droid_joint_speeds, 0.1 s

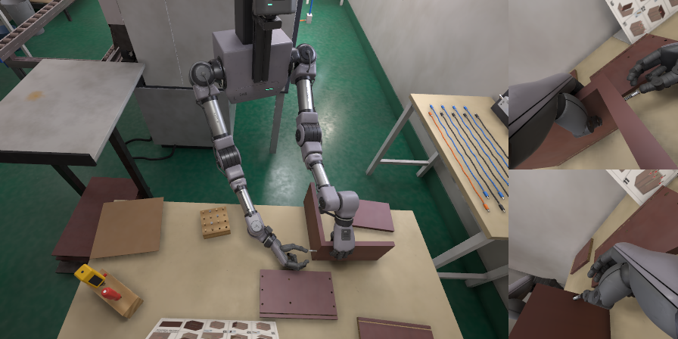R joints 39 -5 37 93 -30 -1, 719 -17 842, 34 94 0, 91 -33 -26, 24, tips 15 27 124, 22 67 125, 5 66 125, -11 40 66, -27 38 59. L joints 55 -14 35 -1 -54 -12, 738 90 870, 0 0 -100, -94 35 0, 11, tips 15 -34 123, 22 -60 125, 5 -60 125, -12 -60 121, -31 -60 108. Torso joints 444. Base. Camera 966 -356 1855, -56 23 -79, 34 94 3

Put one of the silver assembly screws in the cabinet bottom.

[0.02, -0.03, -0.03, 0.01, 0.02, -0.02, 0.74, 0.000, 0.000, 0.000, 0.000, 0.000, 0.000, 0.000, 0.000, 0.000, 0.000, 0.000, 0.000, 0.000, 0.000, 0.000, -0.02, 0.00, 0.03, 0.00, -0.02, 0.00, 1.00, 0.000, 0.000, 0.000, 0.000, 0.000, 0.000, 0.000, 0.000, 0.000, 0.000, 0.000, 0.000, 0.000, 0.000, 0.000, 0.000, 0.000, 0.000, 0.00]
